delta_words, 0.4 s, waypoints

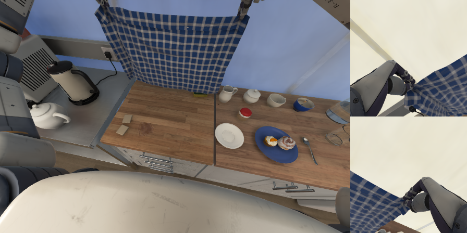R 237 135 534, 10 93 36, 23 -38 90, 0, tips 14 39 125, 23 49 125, 5 51 125, -10 43 56, -22 42 51. L -298 137 669, 9 93 36, -23 37 -90, 0, tips 14 -40 125, 25 -48 125, 6 -50 125, -10 -43 56, -22 -42 51. Base. Camera 590, 0 83 56, 100 0 0

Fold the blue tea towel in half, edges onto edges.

R right 0t506535483i496483492m500485491r499500500l501499500 L right 0 open 1t505465482i493515493m498516491r500500500l501501500
